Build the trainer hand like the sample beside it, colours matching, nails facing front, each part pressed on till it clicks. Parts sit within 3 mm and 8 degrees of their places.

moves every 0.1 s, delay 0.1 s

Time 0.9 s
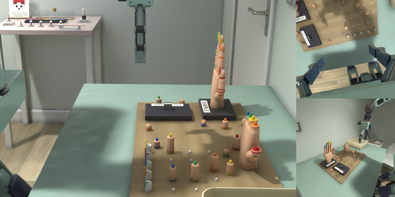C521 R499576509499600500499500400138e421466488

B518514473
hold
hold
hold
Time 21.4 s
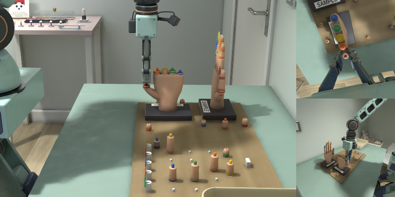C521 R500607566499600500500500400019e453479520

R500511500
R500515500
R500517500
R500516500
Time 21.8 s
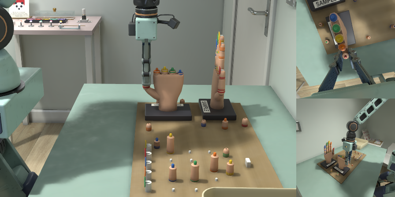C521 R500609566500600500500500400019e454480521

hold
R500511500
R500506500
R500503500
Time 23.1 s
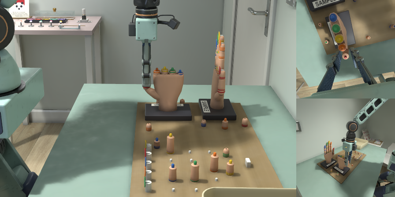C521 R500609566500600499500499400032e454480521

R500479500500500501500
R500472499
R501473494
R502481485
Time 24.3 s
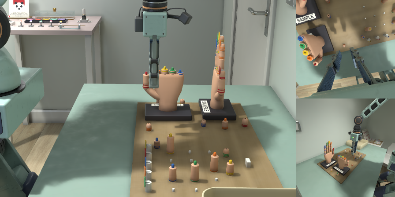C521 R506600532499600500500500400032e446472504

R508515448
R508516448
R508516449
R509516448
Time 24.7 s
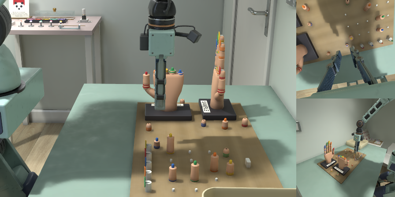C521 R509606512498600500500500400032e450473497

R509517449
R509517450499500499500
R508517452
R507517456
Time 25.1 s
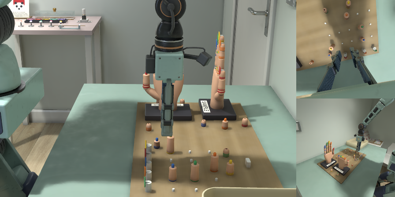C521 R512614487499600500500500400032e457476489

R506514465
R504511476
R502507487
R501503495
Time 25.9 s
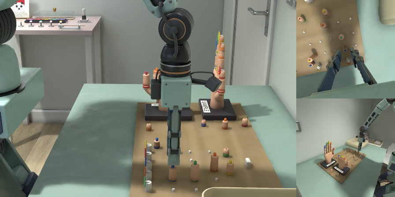C521 R515621470499600500500500400032e463481481

R500514501
R500519500
R500520500
R501517500
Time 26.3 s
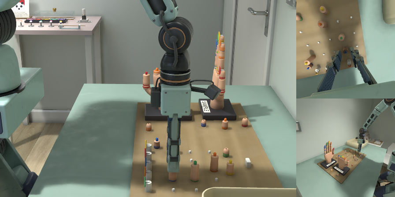C521 R515626470499600500500500400032e467484480

R500512500
R500509500501500500468
R500505500
R500502500500500500500
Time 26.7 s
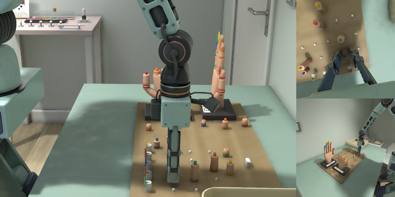C521 R515632470499600500500500400032e471487479

hold
hold
hold
R500493500
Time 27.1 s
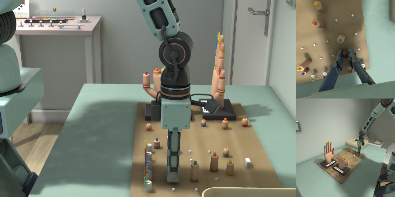C521 R515633470499600500500500400017e471488479

R500485501
R500475506
R501469513
R503466524
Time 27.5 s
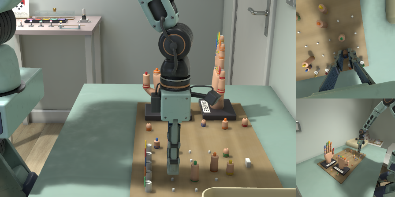C521 R515627471499600500500500400016e467484481

R504467534
R504470541
R504473544
R504477545
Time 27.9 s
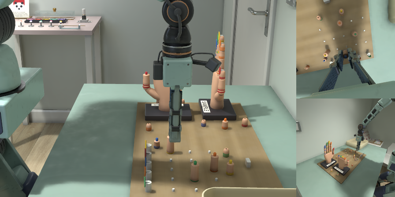C521 R517613485499600500500500400016e459477488

R504479546
R505481547
R505482547
R505483547
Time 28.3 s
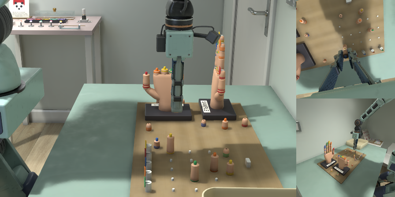C521 R519603505499600499500499400016e454475496

R504484549
R504486549
R505486548
R505487548
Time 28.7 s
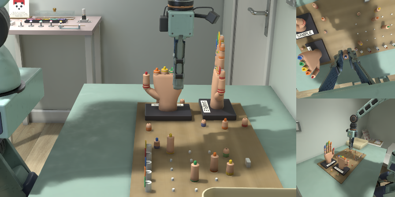C521 R521597523499600499500499400016e454475503

R504488549
R505489549
R505489548
R504491544
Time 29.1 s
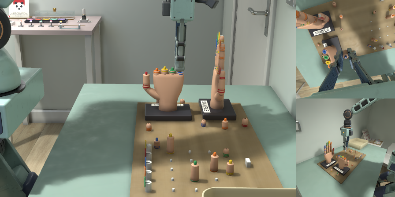C521 R523590547499600499500499400016e456478511

R503494538
R503497529
R502499519
R501500509
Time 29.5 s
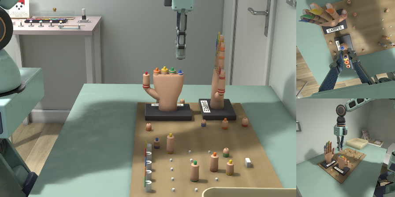C521 R525588564499600499500499400016e460483518

hold
hold
hold
R500507500
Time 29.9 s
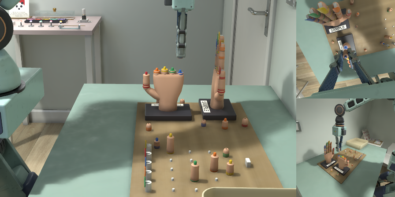C521 R525588566499600499500499400016e460483519

R501514500
R501517500
R500516500
R499512500
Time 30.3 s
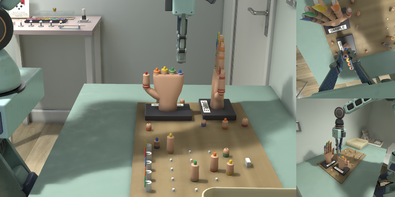C521 R526592566499600499500499400016e462485520

R500509500
R500507500
R500507499
R500508499
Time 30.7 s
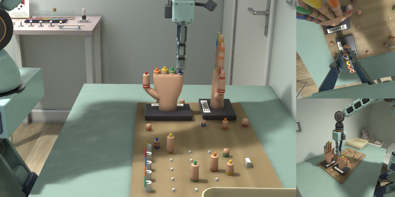C521 R526597566499600499500499400016e463486521

R500511500
R500516500
R500519500
R500516500
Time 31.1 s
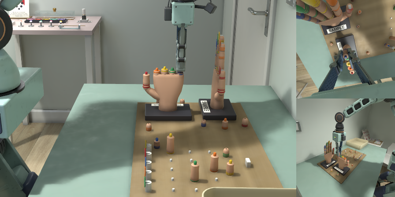C521 R525598566499600500500500400016e464487521

R500515500
R500511500
R500507500
R500504500
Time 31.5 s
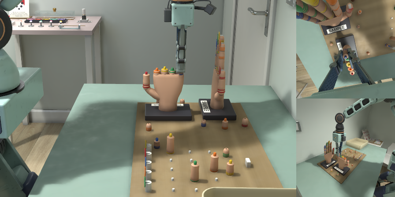C521 R525599566500600500500500400016e464487521

R500501500
hold
hold
R500501500500500500512
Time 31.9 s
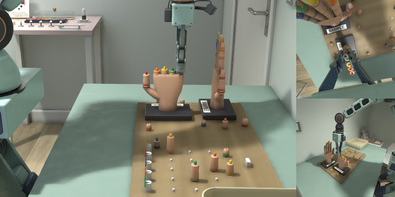C521 R525599566499600500500500400016e463487521

hold
hold
hold
R500496500
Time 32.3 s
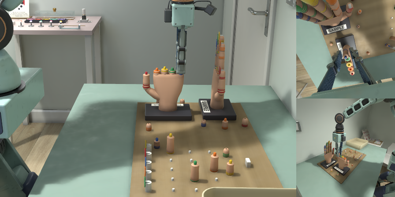C521 R525599566499600500500500400029e463487521

R500489500
R500481500
R500474500
R500474496
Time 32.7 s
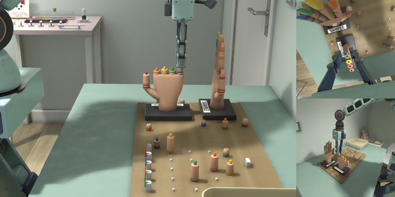C521 R525594566499600500500500400029e462485520

R500480490
R501491479500500501503
R501500467
R502506458
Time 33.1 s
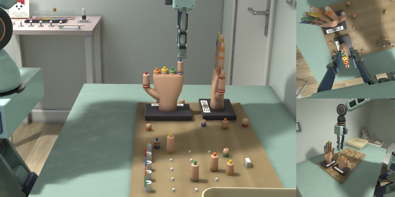C521 R525586561499600500500500400030e459482517

R502510453
R502513452
R502515452
R502515452
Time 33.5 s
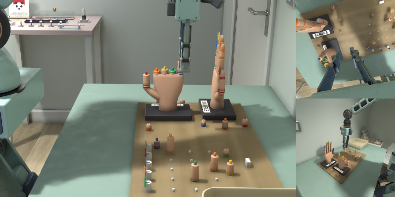C521 R526591541499600500500500400032e457478508

R502516452
R502516452
R502517452
R501518453
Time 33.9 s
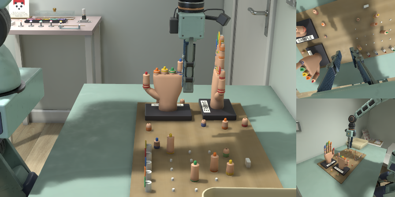C521 R527597520498600500500500400032e458477501

R501518453
R502518453
R502519453499500499500
R502519453
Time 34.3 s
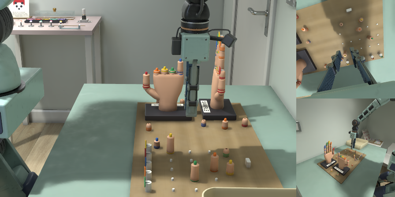C521 R527606497499600500500500400032e461479494

R501519454
R501519457
R501518462
R502514470
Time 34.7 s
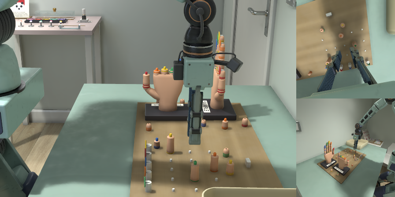C521 R527615478499600500500500400032e465482486

R501511479
R500507489
R500503496
hold
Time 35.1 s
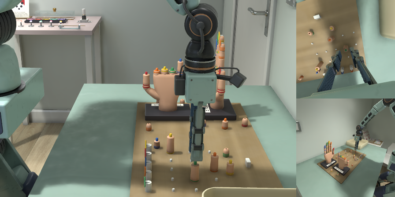C521 R527619470499600500500500400032e468485481

hold
R500508500
R500516500
R500521500
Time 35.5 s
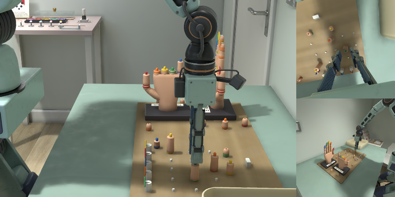C521 R527621470499600500500500400032e469486481

R500521500
R500520500
R500517500
R500512500
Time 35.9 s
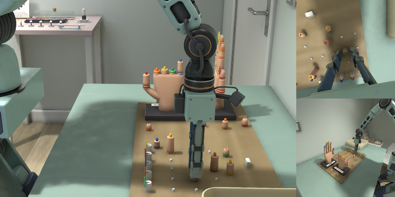C521 R527630470499600500500500400032e474490480

R500508500500500500468
R500505500
hold
hold
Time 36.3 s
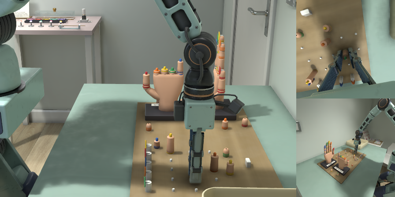C521 R527633470499600500500500400019e476493479

R500500500
hold
hold
hold
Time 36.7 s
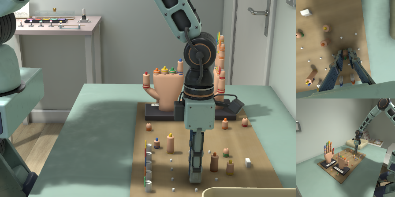C521 R527633470499600500500500400018e476493479

hold
R500493500
R500484501
R499475506
R499469514
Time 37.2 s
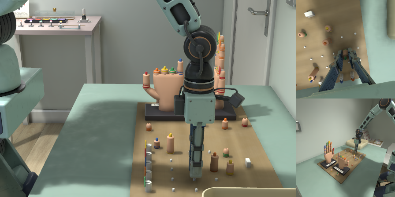C521 R527629470499600500500500400018e475491480

R498466525
R496466534
R496469540
R496473543
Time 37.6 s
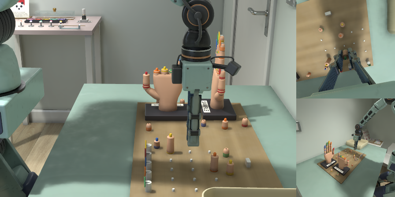C521 R526614482500600500500500400018e466483486

R496477545
R496478546
R496479546
R495481546
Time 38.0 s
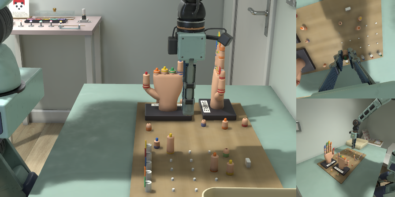C521 R525604502499600499500499400018e459478494

R495482548
R496483548
R496484549
R496484549
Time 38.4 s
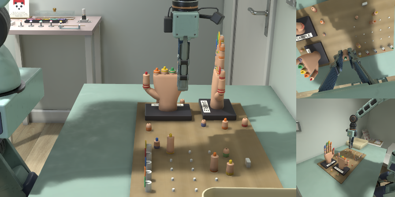C521 R523596523499600499500499400018e455476501

R495485549
R495486549
R495488549
R496489548
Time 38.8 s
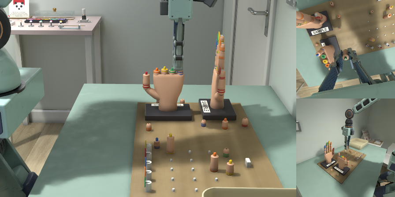C521 R521589544499600499500499400018e454476508

R496490544
R496493538
R497496528
R499499519
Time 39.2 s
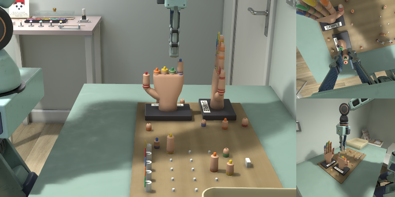C521 R520586561499600499500499400018e455479516

R499500510
hold
hold
hold
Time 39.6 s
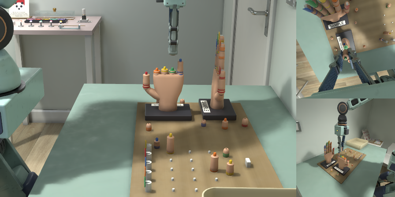C521 R520585566499600499500499400018e456480518

hold
R500508499
R500516499
R500519500
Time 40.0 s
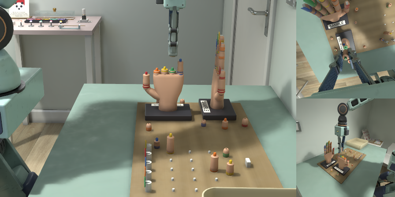C521 R519588566499600499500499400018e456480518

R500516500
R500512500
R500509500
R500507500
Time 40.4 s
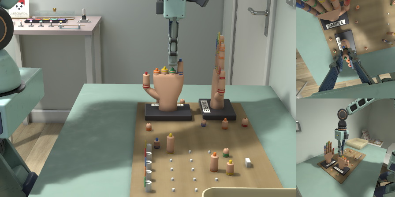C521 R520594566499600499500499400018e458482519

R500507500
R500508500
R500511500
R500516500
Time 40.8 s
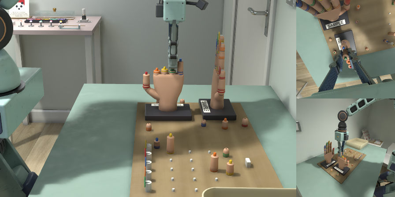C521 R520596566500600500500500400018e459483520

R500519500
R500517500
hold
R500511500
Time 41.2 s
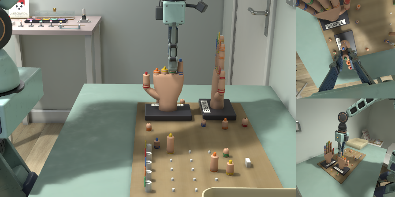C521 R520598566500600500500500400018e460483520

R500507500
R500503500
R500501500
R500500500
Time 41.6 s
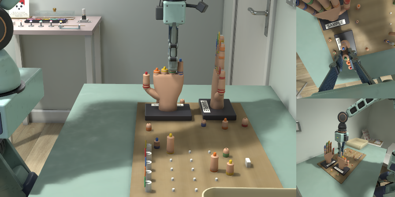C521 R520598566500600500500500400018e459483520

hold
hold
R500500500500500500512
hold
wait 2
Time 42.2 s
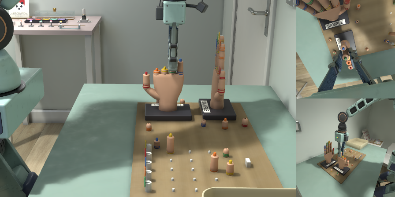C521 R520598566500600500500500400023e459483520

R500496500
R500488500
R500478500
R500470500500500501500
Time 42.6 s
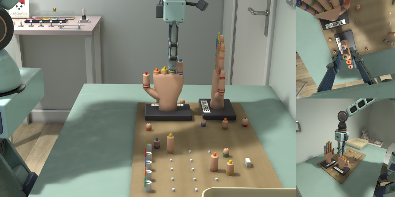C521 R520595566500600500500500400030e458482520

R500469497
R500475491
R499488480500500500503
R498502468
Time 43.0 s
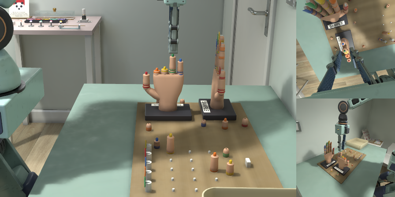C521 R520584565499600500500500400030e455479516

R498513459
R498520455
R498525453
R498527453
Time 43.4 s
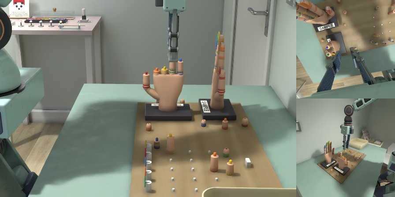C521 R518587548499600500500500400033e452475510

R498528454
R497529455
R497531456
R498531457
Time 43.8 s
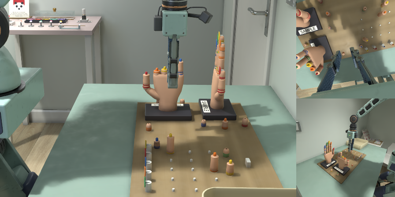C521 R517599527499600500500500400033e453475503

R498530459
R498528463
R498524471
R499518480
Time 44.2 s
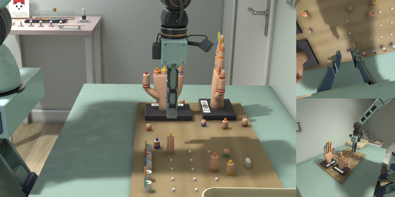C521 R516613510499600501500501400033e459478498

R499511489
hold
hold
hold
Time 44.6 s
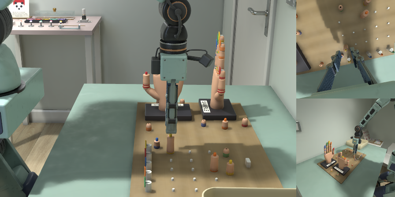C521 R515618504499600500500500400033e462479496

hold
R500510499
R500519499
R501523500
